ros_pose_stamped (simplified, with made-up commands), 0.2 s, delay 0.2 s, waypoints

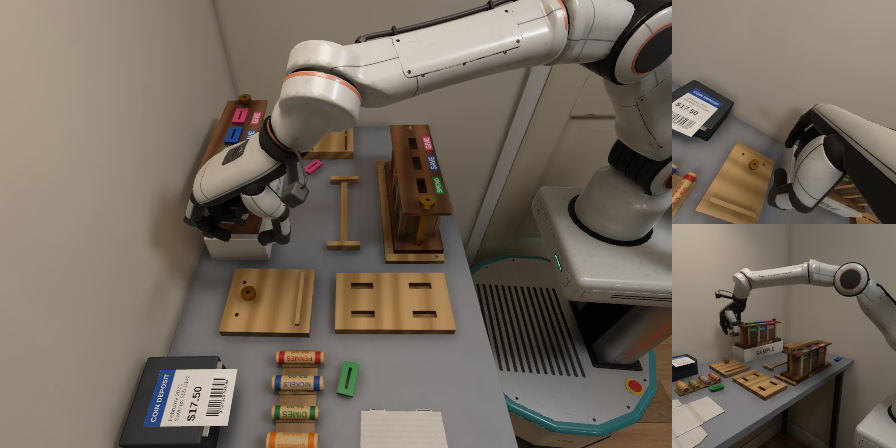R 804 275 166, 1 -2 -100, 100 -3 2, 25, tips 23 34 155, 24 99 156, 9 62 105, -14 57 94, -30 55 85. Base. Camera 610 644 620, 9 -67 -73, -100 -10 -3
pose: {position: {x: 0.8037, y: 0.2746, z: 0.1655}, orientation: {x: 0.718, y: 0.696, z: -0.003, w: 0.013}}
gripper: {position: 0.0254}
thumb: {thumb_x: 0.0233, thumb_y: 0.0339, thumb_z: 0.1547}
index: {index_x: 0.0237, index_y: 0.0994, index_z: 0.1562}
middle: {middle_x: 0.0087, middle_y: 0.0617, middle_z: 0.1052}
ring: {ring_x: -0.0142, ring_y: 0.0571, ring_z: 0.0936}
little: {little_x: -0.0299, little_y: 0.0552, little_z: 0.0846}
base: {forward: 0.0000, left: 0.0000, turn_left: 0.000}

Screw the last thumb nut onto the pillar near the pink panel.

pose: {position: {x: 0.8262, y: 0.2847, z: 0.0643}, orientation: {x: 0.684, y: 0.729, z: 0.013, w: 0.011}}
gripper: {position: 0.0252}
thumb: {thumb_x: 0.0227, thumb_y: 0.0339, thumb_z: 0.1548}
middle: {middle_x: 0.0088, middle_y: 0.0614, middle_z: 0.1047}
ring: {ring_x: -0.0143, ring_y: 0.0571, ring_z: 0.0938}
little: {little_x: -0.0299, little_y: 0.0560, little_z: 0.0839}
base: {forward: -0.0006, left: 0.0000, turn_left: 0.000}
